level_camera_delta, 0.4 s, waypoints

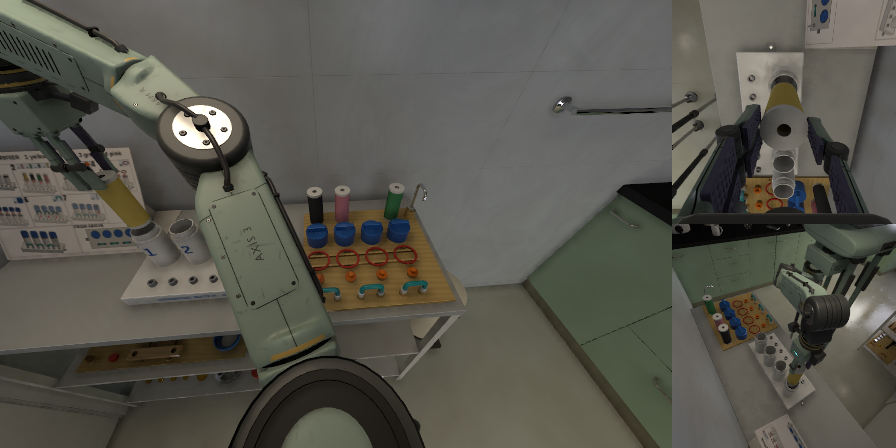R -467 239 380, 0 100 0, -9 0 100, 45. Base. Head -5 45. Camera 548, 0 71 71, 100 0 0

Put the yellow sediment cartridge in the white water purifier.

R494570499500500500490 B500500500
